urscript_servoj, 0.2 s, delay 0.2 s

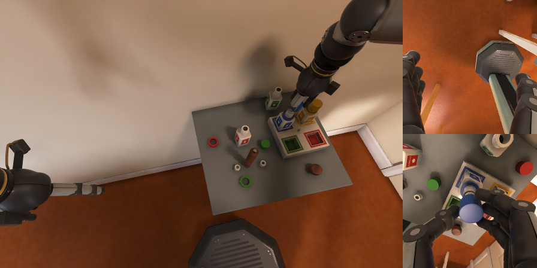R joints 125 36 -134 96 -65 25 -158, 566 -275 179, 0 1 -100, 55 -84 0, 29, tips 0 -23 145, 23 16 146, 0 24 147, -23 16 145. L joints -10 132 15 123 -65 34 -130, 412 380 277, 0 0 -100, 0 -100 0, 126, tips 0 76 145, 23 -74 147, 0 -74 147, -23 -74 147. Torso joints 691. Base. Camera 295 65 707, 41 -4 -91, -22 -97 -6
servoj([2.1754, 0.6332, -2.3315, 1.6824, -1.1379, 0.4294, -2.7571]) # right
rq_move(197) # right
set_thumb([0.000, -0.023, 0.145]) # right
set_index([0.023, 0.016, 0.146]) # right
set_middle([0.000, 0.024, 0.147]) # right
set_ring([-0.023, 0.016, 0.145]) # right
servoj([-0.1727, 2.3003, 0.2558, 2.1507, -1.1416, 0.5941, -2.2658]) # left
rq_move(0) # left
set_thumb([0.000, 0.076, 0.145]) # left
set_index([0.023, -0.074, 0.147]) # left
set_middle([0.000, -0.074, 0.147]) # left
set_ring([-0.023, -0.074, 0.147]) # left
set_torso([0.691])
set_base([0.000, 0.000, 0.0000])

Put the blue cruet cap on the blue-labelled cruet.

servoj([2.1664, 0.6295, -2.3311, 1.6776, -1.1332, 0.4261, -2.7565]) # right
rq_move(226) # right
set_thumb([0.000, -0.016, 0.143]) # right
set_index([0.023, 0.016, 0.145]) # right
set_middle([0.000, 0.014, 0.145]) # right
set_ring([-0.023, 0.015, 0.145]) # right
set_base([0.000, 0.000, -0.0001])
